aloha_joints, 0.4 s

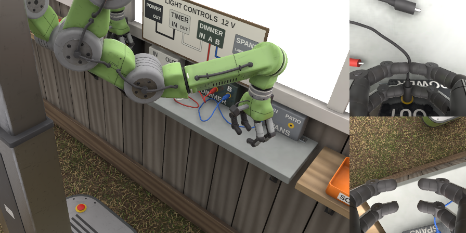R joints 44 -26 70 62 129 136 12, 351 -456 90, 0 0 -100, 30 96 0, 27, tips 18 -21 131, 18 22 131, -18 21 131, -18 -22 131. L joints 6 8 9 93 130 135 34, 504 242 41, 7 0 -100, 0 100 0, 0, tips 18 7 130, 18 -5 130, -18 -12 130, -18 12 130. Torso joints 749. Base. Camera -416 -766 760, 63 48 -61, 64 -76 7
[0.111, 0.141, 0.161, 1.626, 2.275, 2.353, 0.585, 0.00, 0.018, 0.007, 0.130, 0.018, -0.005, 0.130, -0.018, -0.012, 0.130, -0.018, 0.012, 0.130, 0.767, -0.450, 1.226, 1.087, 2.259, 2.369, 0.217, 0.21, 0.018, -0.021, 0.131, 0.018, 0.022, 0.131, -0.018, 0.021, 0.131, -0.018, -0.022, 0.131, 0.749, 0.000, 0.000, 0.000]

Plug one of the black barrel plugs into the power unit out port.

[0.112, 0.140, 0.162, 1.627, 2.274, 2.354, 0.584, 0.23, 0.018, 0.023, 0.131, 0.018, -0.023, 0.130, -0.018, -0.023, 0.130, -0.018, 0.023, 0.130, 0.767, -0.450, 1.226, 1.087, 2.259, 2.369, 0.217, 0.21, 0.018, -0.021, 0.131, 0.018, 0.022, 0.131, -0.018, 0.021, 0.131, -0.018, -0.022, 0.131, 0.749, 0.000, 0.000, 0.000]
